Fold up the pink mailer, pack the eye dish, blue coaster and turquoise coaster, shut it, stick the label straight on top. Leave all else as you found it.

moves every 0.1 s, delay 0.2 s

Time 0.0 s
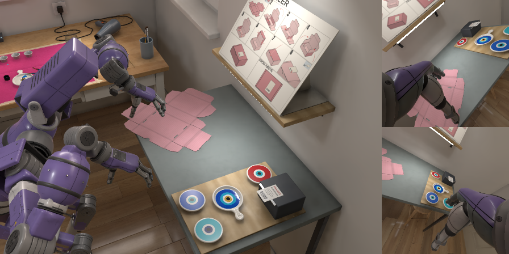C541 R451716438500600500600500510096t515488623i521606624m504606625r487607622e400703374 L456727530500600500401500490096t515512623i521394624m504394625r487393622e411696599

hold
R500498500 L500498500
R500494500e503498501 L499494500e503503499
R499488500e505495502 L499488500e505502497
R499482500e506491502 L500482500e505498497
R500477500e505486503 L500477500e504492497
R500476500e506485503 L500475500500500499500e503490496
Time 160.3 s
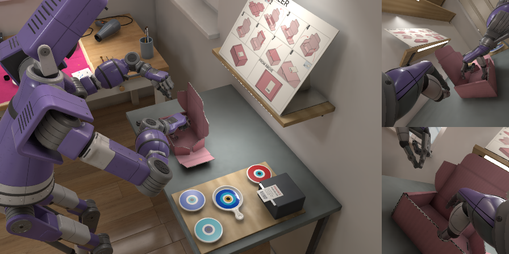C541 R489759544533590530568456559041t515507624i515584626m506544574r490540565e471714441 L473744582549582470430557543000t514459624i518448625m506456568r490459560e374731572

R504470481488493512500t499493500i499506500m500500503r500500503e520466487 L497494483506505509500t501501500i500498501m500500502r500501503
R505478476489489510500t499489502i498514502m500500502r500500503 L496491474509507513500t501506500i500493501m500500505r500501505
R507487470491485507500m500500502 L497493468510508515500t501508500i499492500m500500506r500501505
R508495467493482505500m500500501 L502497465511506516500t500506500i498494500m500500504
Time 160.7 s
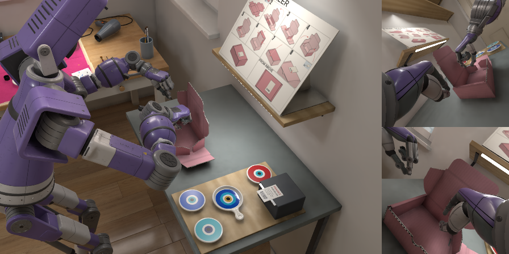C541 R490746536518597517570476567019t515523624i516569624m506543572r490540564e479701435 L473742578541587472428550549000t514460624i519447626m506456569r490459562e374729574

R509498467495481504500 L509502462511503516500
R509499467495481503500t500505500i500499500 L515506458511501516500t500503501i498496500
R509499467495481503500t501509499i501494500m500500499r500500499 L520510456512500516500i499497500
R510500468495481503500t500503500i500498500m500500501r500500501e499473473 L519518461511499514500
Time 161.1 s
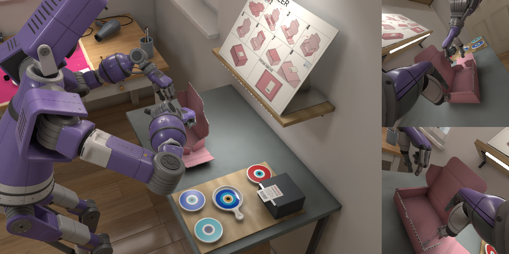C541 R493744523508599510552487584029t515516625i515577625m506543574r490540566e480691420 L473742564519597484423524559003t514467624i517440626m506456574r490460566e382726576

R512501468496481503500t500503500i500498500m500500501r500500501 L515533470508498510500i499500500
R513501469498481503500t501510498i501491498m500500499r500500499 L509544480505499506500t500499500
R513503471500481502500t500501500i500498500m499500500r500500499 L503549491
R514505473502481501500t500503500i500497500m499500500r500500499 L500543498501500501500
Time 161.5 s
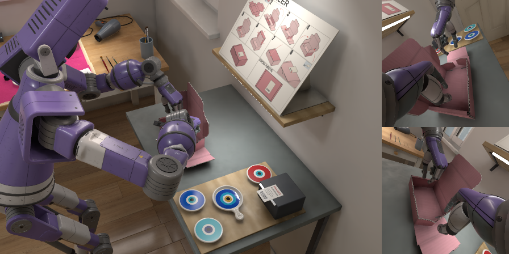C541 R497744509503600506528494596021t515522624i515574625m506543574r490540566e479682410 L480752550501600498420502560007t514469625i516438626m506456575r490460566e392727570

R515507475503481501500i499499501m500500501r500500501 L500532500
R517507475504481501500t499503500 L500519500
R517507476505481500500t500504500i500496500
R517509477506481500500t500504500i500495500 Lt500499500
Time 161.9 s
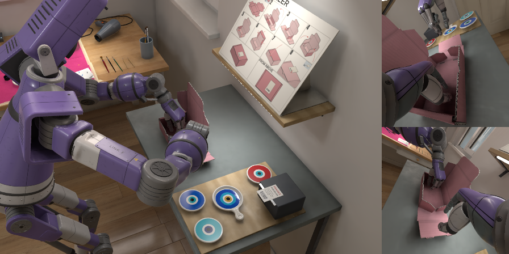C541 R502746499499600509503491600015t515527624i515569625m506543574r490540566e476682405 L480766548500600499420500560006t515469625i516440625m506456575r490460566e391729567

R516510479507481501500t500503500i500495500 Li500497500
R514513483510483502500t500503500i500494500
R511517488513487503500t500503500i500495500
R508522493516491505500t500503500i501495500 Lt500499500
